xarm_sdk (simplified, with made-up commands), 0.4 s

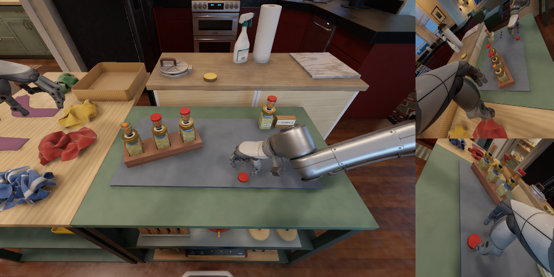R 493 -127 70, 1 1 -100, 56 83 1, 35, tips 13 16 134, 16 86 136, 7 47 80, -11 43 72. L 545 480 305, 0 0 -100, -54 84 0, 67, tips 12 -9 134, 25 -93 136, 7 -93 135, -11 -43 71. Base. Head 0 46. Camera 135 1 600, 70 0 -72, 0 -100 0
right.set_servo_cartesian([493.1, -126.5, 69.6, 179.6, 0.1, 145.8])
right.set_gripper_position(283)
right.move_thumb(12.9, 15.9, 133.9)
right.move_index(16.3, 85.9, 135.6)
right.move_middle(6.9, 47.2, 80.4)
right.move_ring(-10.7, 43.4, 71.6)
left.set_servo_cartesian([544.7, 480.1, 305.5, -179.8, 0.0, -147.6])
left.set_gripper_position(553)
left.move_thumb(11.8, -9.1, 134.0)
left.move_index(25.4, -92.9, 135.5)
left.move_middle(6.8, -92.6, 135.4)
left.move_ring(-10.5, -43.3, 71.4)
base.move(0.0, 0.0, 0.0)
head.move(0.1, 45.8)

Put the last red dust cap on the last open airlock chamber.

right.set_servo_cartesian([489.0, -136.0, 61.9, 179.8, -0.2, 146.9])
right.set_gripper_position(282)
right.move_thumb(12.7, 15.8, 133.8)
right.move_middle(6.9, 47.3, 80.5)
right.move_ring(-10.7, 43.4, 72.1)
left.set_servo_cartesian([544.9, 480.6, 305.1, -179.9, 0.0, -147.6])
left.set_gripper_position(555)
left.move_thumb(11.7, -9.4, 134.1)
left.move_index(25.4, -93.6, 135.5)
left.move_middle(6.1, -93.2, 135.4)
left.move_ring(-10.6, -43.9, 71.4)
base.move(-0.1, -0.1, 0.0)
